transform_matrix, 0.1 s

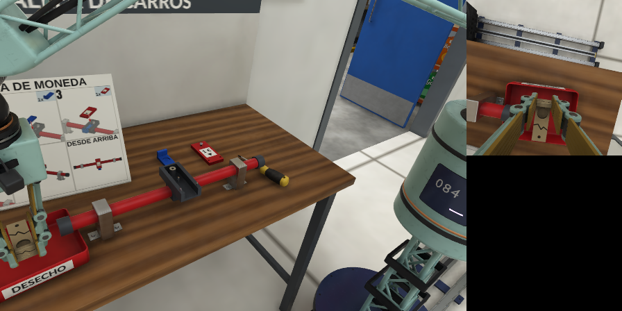R 1008 -385 907, 0 0 -100, 100 5 0, 33. Base. Camera 980 128 1420, -55 -63 -55, -80 59 12
matrix: -0.052 0.999 0.005 1.008 0.999 0.052 0.000 -0.385 -0.001 0.005 -1.000 0.907; gripper: 0.033
base: 0.000 0.000 0.000

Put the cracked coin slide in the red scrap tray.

matrix: -0.060 0.998 0.001 1.008 0.998 0.060 0.000 -0.385 0.000 0.001 -1.000 0.907; gripper: 0.000
